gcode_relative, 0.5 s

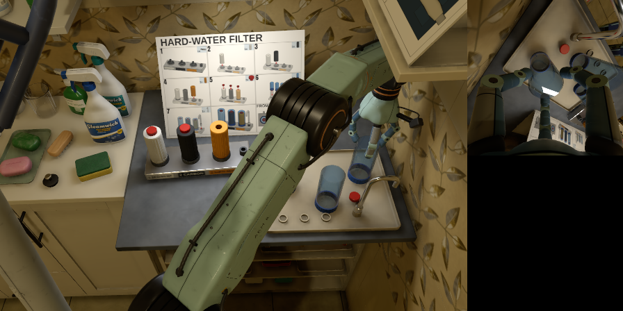R 566 -220 138, -17 -1 -99, -57 82 9, 53, tips 0 -33 146, 31 18 146, -31 18 146. Base. Camera -166 -179 910, 58 27 -77, 37 -93 -4

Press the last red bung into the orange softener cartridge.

G91 G1 X33.1 Y33.2 Z-5.0 A0.0 B0.0 C0.0 S38.5
